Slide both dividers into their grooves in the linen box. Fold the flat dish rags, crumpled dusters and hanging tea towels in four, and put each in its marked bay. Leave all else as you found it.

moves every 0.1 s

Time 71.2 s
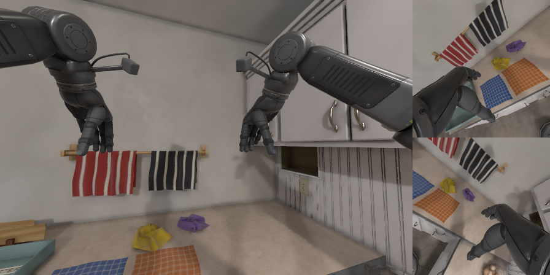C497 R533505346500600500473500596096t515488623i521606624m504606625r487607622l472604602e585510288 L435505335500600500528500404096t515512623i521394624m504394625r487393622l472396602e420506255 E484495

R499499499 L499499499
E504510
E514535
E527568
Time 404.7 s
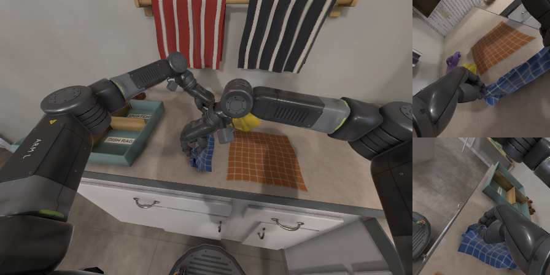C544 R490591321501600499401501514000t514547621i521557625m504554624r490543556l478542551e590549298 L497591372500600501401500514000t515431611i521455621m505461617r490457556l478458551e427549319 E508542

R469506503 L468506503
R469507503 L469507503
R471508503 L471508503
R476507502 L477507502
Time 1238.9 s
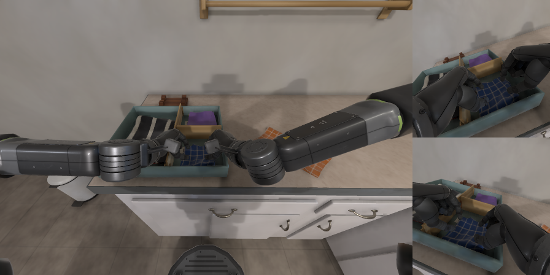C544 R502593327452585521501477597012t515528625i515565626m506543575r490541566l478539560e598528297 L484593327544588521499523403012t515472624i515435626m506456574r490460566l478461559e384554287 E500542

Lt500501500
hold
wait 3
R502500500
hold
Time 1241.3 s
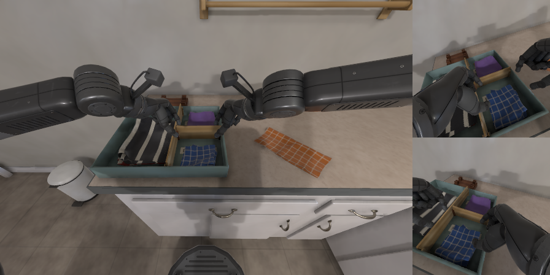C544 R510575336452588500501500600028t515517624i515577626m506543575r490541566l478539560e605515283 L477575337544590500499500400028t515483624i515423626m506456574r490460566l478461559e382543283 E500542

hold
hold
B500497500
B500490500
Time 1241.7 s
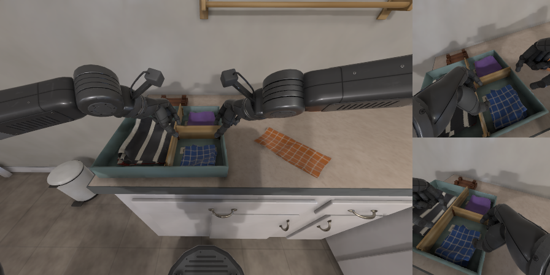C544 R510575336452588500501500600028t515517624i515577626m506543575r490541566l478539560e605515283 L477575337544590500499500400028t515483624i515423626m506456574r490460566l478461559e383543283 E500542

B499478500
B498467500
R507499499 B498456499
B498448499
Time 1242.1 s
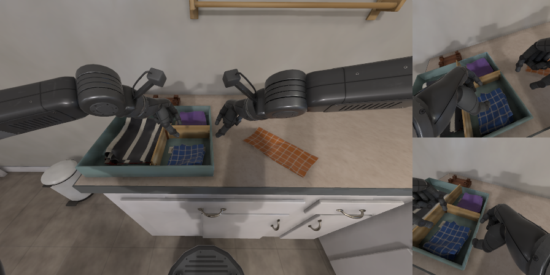C544 R511575336452588501501500600028t515517624i515577626m506543574r490541566l478539560e604515283 L478575337544590500499500400028t515483624i515423626m506456574r490460566l478461559e381543284 E500542

B497442500
B497439500
B497436499
B497437499
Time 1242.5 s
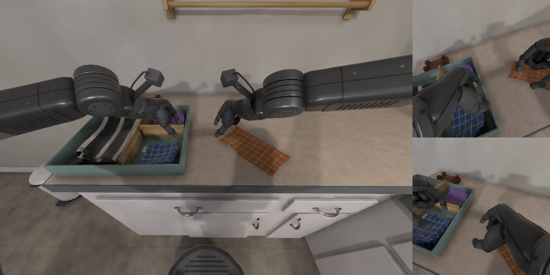C544 R510575336452588500501500600028t515517624i515577626m506543574r490541566l478539560e602515284 L477575337544590500499500400028t515483624i515423626m506456574r490460566l478461559e379543283 E500542

B497440500
B497446500
B498452500
B498461499
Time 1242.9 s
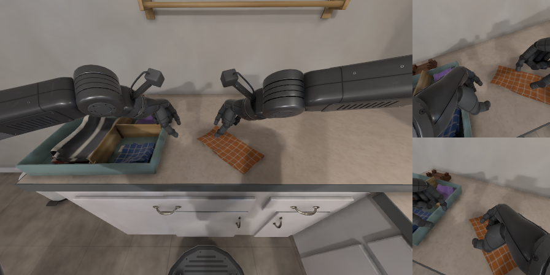C544 R510575337451587500501500600028t515517624i515577626m506543574r490541566l478539560e604515284 L476575337543590500499500400028t515483624i515423626m506456574r490460566l478461559e381543283 E500542

B499471499
B499483500
hold
hold
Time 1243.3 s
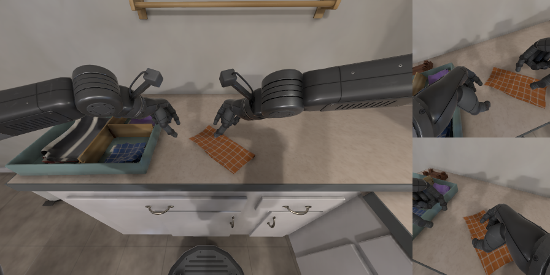C544 R509575337451587500501500600028t515517624i515577626m506543574r490541566l478539560e603515284 L476575337544590500499500400028t515483624i515423626m506456574r490460566l478461559e381543282 E500542

hold
hold
hold
hold
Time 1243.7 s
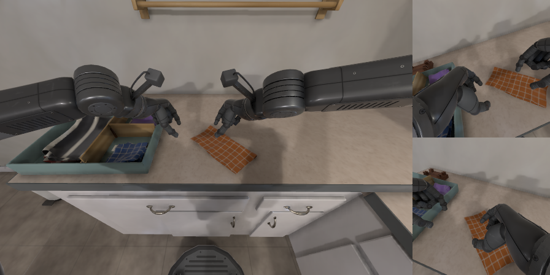C544 R510575336452588500501500600028t515517624i515577626m506543574r490541566l478539560e605515283 L477575337544590500499500400028t515483624i515423626m506456574r490460566l478461559e382543283 E500542

hold
hold
hold
R505501504500498500500t500499500 L506501498500498500500t500501500
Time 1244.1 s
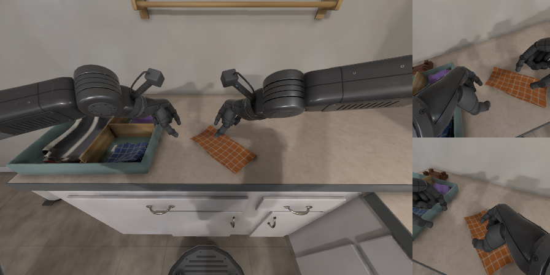C544 R510575337452588500501500600028t515517624i515577626m506543574r490541566l478539560e605515283 L477575337544590500500500400028t515483624i515423626m506456574r490460566l478461559e382543283 E500542

R512503509500495500500i500501500 L513503497500495500500i500499500
R520506515500491500500t500498500 L522506496500491500500t500502500
R524508519500489500500 L527508496500489500500i500498500
R526510522500487500500t500498500i500502500 L530510496500487500500t500502500i500498500
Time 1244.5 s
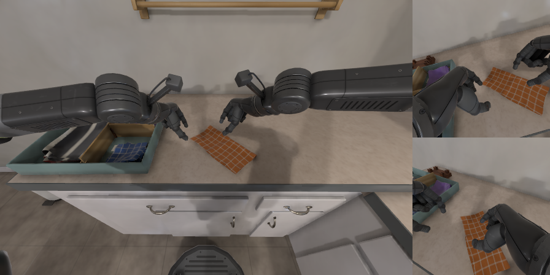C544 R517578343452588494489500599030t515515624i515578626m506543574r490541566l478539560e610520282 L485578336544590505511500401031t515485624i515422626m506456574r490460566l478461559e388541289 E500542

R525511522500486500500 L530511496500486500500
R522512521501485500500t500498500i500503500 L528512497500485500500t500502500i500498500
R519513520501485500500 L525514497501486500500e539494525
R515514518501485500500t500497500i500502500 L522515497501486500500t500503500i500497500
